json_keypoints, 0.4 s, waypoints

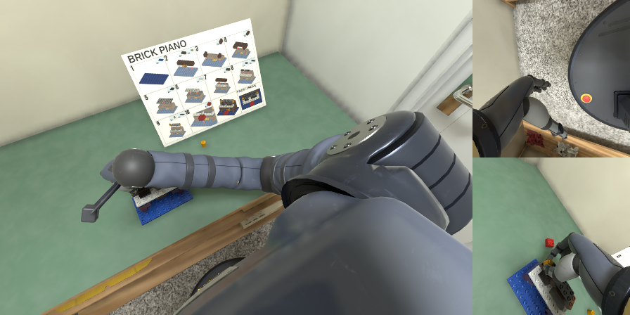R 472 -6 894, 3 0 -100, 97 26 3, 3, tips 16 34 123, 16 59 125, 7 45 62, -10 43 56, -22 42 50. L 32 271 460, -72 -21 -66, -53 -44 72, 96, tips 15 12 123, 21 -106 124, 4 -106 125, -13 -107 122, -28 -104 102. Base. Head -43 58. Camera 100 -47 1436, 39 -36 -85, -69 -73 0
{"right": {"points": [468.0, -6.1, 1014.3, 460.7, -9.0, 894.0, 482.9, -3.0, 894.7], "thumb": [15.6, 34.0, 123.3], "index": [15.8, 59.0, 125.3], "middle": [6.9, 44.8, 62.1], "ring": [-10.3, 42.9, 56.1], "little": [-22.2, 41.7, 50.5]}, "left": {"points": [118.4, 295.9, 539.0, 0.9, 245.4, 501.6, 62.6, 297.0, 418.0], "thumb": [15.1, 12.0, 123.1], "index": [21.1, -105.7, 124.2], "middle": [4.0, -106.2, 125.3], "ring": [-12.5, -106.9, 121.5], "little": [-28.1, -104.4, 102.2]}, "base": [0.0, 0.0, 0.000], "head": [-0.758, 1.012]}

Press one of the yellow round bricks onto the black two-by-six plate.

{"right": {"points": [467.6, -7.0, 1012.7, 461.7, -9.4, 892.4, 481.0, -4.3, 893.0], "thumb": [16.6, 47.9, 119.3], "index": [18.8, 43.0, 119.3], "middle": [6.8, 44.9, 62.1], "ring": [-10.6, 42.4, 56.9], "little": [-21.9, 41.8, 50.4]}, "left": {"points": [119.6, 295.0, 538.8, 1.9, 244.6, 501.7, 63.2, 296.5, 418.1]}}
